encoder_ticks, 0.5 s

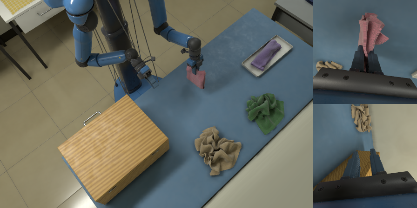R joints -45 -26 135 -44 -63 137, 410 -83 1077, 89 1 -45, 45 1 89, 27. L joints 1 -1 118 4 -105 2, 455 205 979, 21 -7 -98, -1 100 -8, 12. Torso joints 787. Base. Camera 1066 -493 2425, -37 23 -90, 63 77 -7
1542,1748,3589,1548,1336,3611,27,2058,2033,3390,2099,856,2067,12,787,0,0,2048

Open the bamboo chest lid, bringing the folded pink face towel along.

1542,1749,3589,1548,1336,3611,27,2193,2127,3323,2098,856,1932,6,787,0,0,2048
